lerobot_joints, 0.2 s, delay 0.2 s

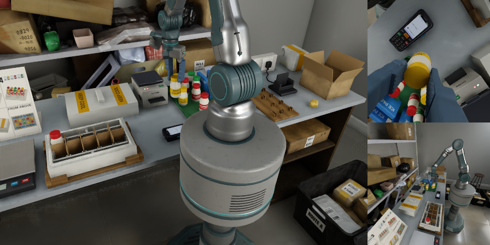R joints -15 20 126 -1 34 61, 440 106 238, 0 -1 -100, 71 70 0, 37. Torso joints 241. Base. Camera -651 340 790, 79 -21 -58, -25 -97 1
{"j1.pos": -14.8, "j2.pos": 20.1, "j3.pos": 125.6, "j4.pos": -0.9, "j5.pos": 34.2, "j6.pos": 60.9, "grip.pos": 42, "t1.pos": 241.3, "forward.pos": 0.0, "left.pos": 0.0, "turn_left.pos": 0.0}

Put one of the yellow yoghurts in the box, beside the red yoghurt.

{"j1.pos": -28.7, "j2.pos": 21.4, "j3.pos": 123.3, "j4.pos": 0.0, "j5.pos": 35.3, "j6.pos": 74.0, "grip.pos": 33, "t1.pos": 241.3, "forward.pos": 0.1, "left.pos": 0.0, "turn_left.pos": 0.0}
